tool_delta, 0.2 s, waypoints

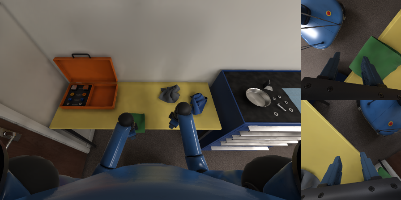R 148 775 310, -8 100 5, -54 0 -84, 44. L -119 798 251, 0 100 1, -36 0 93, 50. Base. Head 0 57. Camera 887, 0 84 54, 100 0 0

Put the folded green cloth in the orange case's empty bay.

R500501500 L500499508484497509500 B500500500
